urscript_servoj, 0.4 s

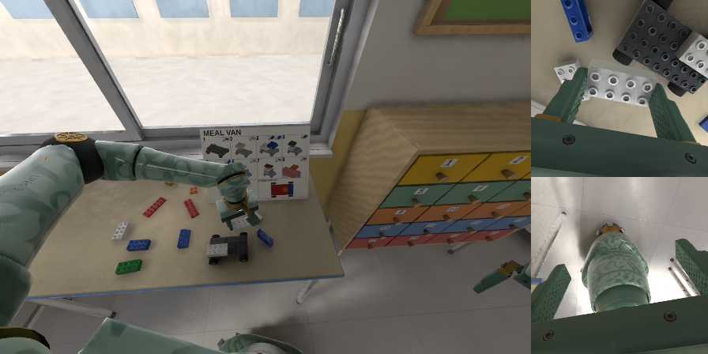R joints 107 97 -107 126 -127 110 -136, 295 -440 201, -16 1 -99, -76 -64 12, 110. L joints 89 37 -107 108 -130 83 -94, 438 154 94, 2 -1 -100, -57 82 -2, 62. Torso joints 298. Base. Camera 161 16 615, 68 14 -72, 20 -98 0
servoj([1.8639, 1.7008, -1.8760, 2.1967, -2.2241, 1.9225, -2.3812]) # right
rq_move(0) # right
servoj([1.5572, 0.6487, -1.8724, 1.8835, -2.2661, 1.4486, -1.6444]) # left
rq_move(111) # left
set_torso([0.298])
set_base([0.000, 0.000, 0.0000])

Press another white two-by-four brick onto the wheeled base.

servoj([1.8637, 1.6994, -1.8762, 2.1956, -2.2247, 1.9227, -2.3812]) # right
servoj([1.5999, 0.8745, -1.9850, 2.0931, -2.3128, 1.3785, -1.8873]) # left
rq_move(134) # left
set_base([0.000, 0.000, 0.0001])
